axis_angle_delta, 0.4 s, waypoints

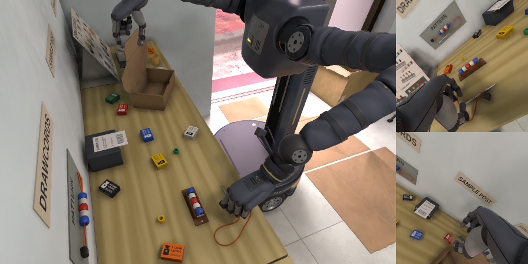R 588 86 300, 0 0 -100, 100 0 0, 21, tips 15 22 124, 15 72 125, 6 44 75, -10 40 66, -21 39 59. L 412 535 19, 7 1 -100, -99 -10 -7, 5, tips 17 -32 106, 18 -62 108, 7 -43 74, -10 -40 66, -21 -39 60. Base. Camera 625 849 628, -23 -70 -68, -95 30 1

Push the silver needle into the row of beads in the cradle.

right position: 0.0 0.0 0.0; gripper: 2.1; thumb: 0.0 0.0 0.0; index: 0.0 0.0 0.0; middle: 0.0 0.0 0.0; ring: 0.0 0.0 -0.1; little: 0.0 0.0 0.0
left position: 0.1 0.2 -0.8; gripper: 0.6; thumb: 0.0 0.0 0.0; index: 0.0 0.1 0.0; middle: 0.0 -0.1 0.0; ring: 0.0 0.0 0.0; little: 0.0 0.0 -0.1
base: 0.0 0.0 0.0
